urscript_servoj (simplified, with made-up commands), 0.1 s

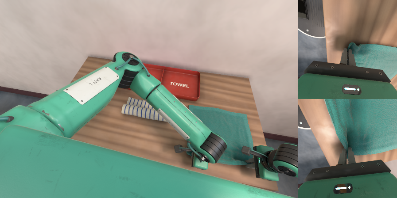R joints 51 81 -95 131 47 -60 -28, 337 -371 15, 12 1 -99, 99 2 12, 7. L joints 73 -7 -114 105 -118 77 30, 315 -142 16, 11 0 -99, 99 -1 11, 3. Torso joints 674. Base. Head 14 55. Camera 123 15 673, 55 14 -82, 24 -97 0
right: servoj([0.8919, 1.4168, -1.6637, 2.2936, 0.8181, -1.0391, -0.4906])
right: rq_move(240)
left: servoj([1.2763, -0.1308, -1.9913, 1.8267, -2.0655, 1.3453, 0.5200])
left: rq_move(249)
set_torso([0.674])
set_base([0.000, 0.000, 0.0000])
set_head([0.2429, 0.9662])

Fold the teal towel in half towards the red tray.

right: servoj([0.8915, 1.4126, -1.6632, 2.2885, 0.8199, -1.0357, -0.4891])
right: rq_move(241)
left: servoj([1.2749, -0.1304, -1.9938, 1.8238, -2.0664, 1.3444, 0.5192])
left: rq_move(255)
set_base([0.000, 0.000, 0.0003])
